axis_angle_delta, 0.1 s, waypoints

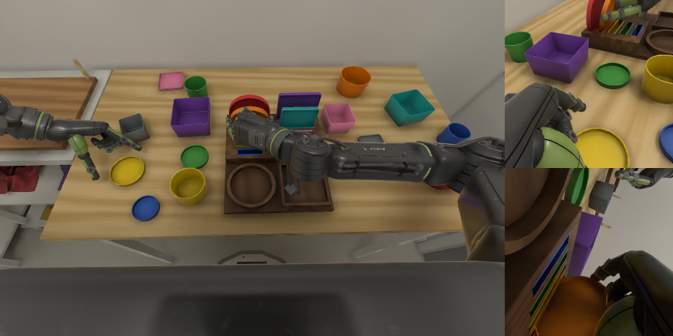R 463 3 85, 93 2 -38, -3 100 -1, 63, tips 15 -6 124, 15 99 125, 6 45 63, -10 43 56, -22 42 51. L 367 326 54, -39 -39 -84, -69 72 -1, 69, tips 15 10 124, 15 -104 124, 6 -44 75, -10 -40 66, -22 -39 60. Base. Head -1 61. Camera 88 1 509, 49 -1 -87, -1 -100 0

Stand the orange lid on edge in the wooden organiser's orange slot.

right position: 0.5 0.0 -0.7; rotation: 0.00 1.00 0.08 5.1; gripper: 4.8; thumb: 0.0 2.3 0.2; index: 0.0 -2.3 0.2; ring: 0.0 -0.1 0.0; little: 0.1 -0.2 0.2
left position: 0.0 0.0 0.0; rotation: -0.64 -0.55 -0.53 0.2; gripper: 6.9; thumb: 0.0 0.1 0.0; index: 0.0 0.0 0.0; middle: 0.0 0.0 0.0; ring: -0.1 0.0 0.0; little: 0.1 0.1 -0.1
base: 0.0 0.0 0.0
head: 0.1 0.0
